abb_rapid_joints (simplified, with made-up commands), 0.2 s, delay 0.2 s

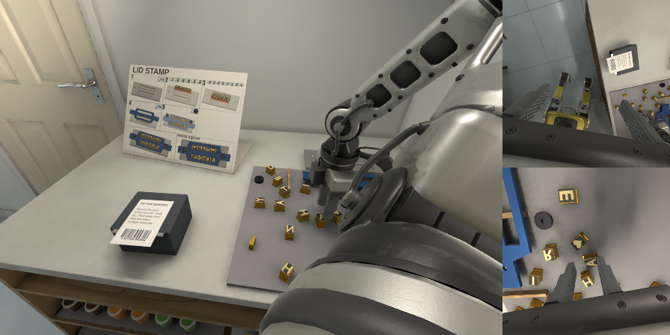R joints 17 141 -64 134 -66 35 -42, 164 -461 917, 0 -1 -100, -59 81 -1, 33. L joints 150 -12 -130 44 -16 106 -135, 402 -41 1275, 0 0 -100, 0 -100 0, 110. Torso joints 388. Base. Head -55 35. Camera 91 -71 1278, 47 -67 -58, -82 -58 0
T_ROB_R: MoveAbsJ [17.2,141.1,-64.4,134.4,-66.1,35.3,-41.8], v10, fine, tool0;
T_ROB_R: g_MoveTo 33.3;
T_ROB_L: MoveAbsJ [150.1,-12.2,-130.1,44.5,-16.0,106.3,-135.4], v10, fine, tool0;
T_ROB_L: g_MoveTo 110.0;
Set_torso [388.4];
Set_base [0.0,0.0,0.0];
Set_head [-54.6,35.2];

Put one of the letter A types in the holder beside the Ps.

T_ROB_R: MoveAbsJ [18.3,140.7,-64.4,135.8,-68.0,35.8,-39.4], v30, fine, tool0;
T_ROB_L: MoveAbsJ [150.0,-12.2,-130.1,44.3,-16.0,106.4,-135.4], v10, fine, tool0;
Set_base [0.1,0.0,0.0];
